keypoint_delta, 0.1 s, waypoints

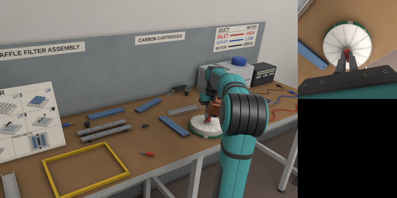R 334 665 1201, 0 100 0, 99 0 11, 11. Base. Camera 743, 2 44 90, 100 -4 0

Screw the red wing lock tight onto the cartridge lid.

R500501501464499494537499504 B500500500
